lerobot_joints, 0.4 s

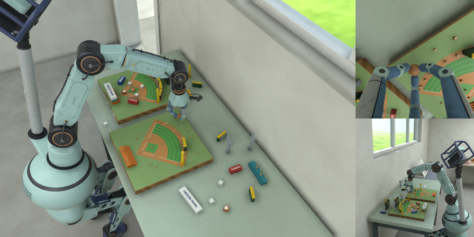R joints 27 12 92 6 63 136, 437 -210 72, 1 -1 -100, -97 -25 -1, 23, tips 0 -20 146, 16 10 145, -16 10 145. Torso joints 109. Base. Camera -184 -1012 1154, 41 54 -74, 79 -61 -1
{"j1.pos": 26.9, "j2.pos": 12.4, "j3.pos": 92.5, "j4.pos": 6.1, "j5.pos": 63.4, "j6.pos": 136.4, "grip.pos": 16, "thumb_x.pos": 0.0, "thumb_y.pos": -20.2, "thumb_z.pos": 145.6, "index_x.pos": 15.9, "index_y.pos": 9.6, "index_z.pos": 145.4, "middle_x.pos": -16.3, "middle_y.pos": 9.8, "middle_z.pos": 145.5, "t1.pos": 108.8, "forward.pos": 0.0, "left.pos": 0.0, "turn_left.pos": 0.0}

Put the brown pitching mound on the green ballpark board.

{"j1.pos": 38.3, "j2.pos": 1.5, "j3.pos": 110.2, "j4.pos": 8.7, "j5.pos": 58.4, "j6.pos": 120.9, "grip.pos": 5, "thumb_x.pos": 0.0, "thumb_y.pos": -18.0, "thumb_z.pos": 144.6, "index_x.pos": 13.9, "index_y.pos": 8.2, "index_z.pos": 144.6, "middle_x.pos": -14.2, "middle_y.pos": 8.3, "middle_z.pos": 144.5, "t1.pos": 108.8, "forward.pos": 0.0, "left.pos": 0.0, "turn_left.pos": 0.0}
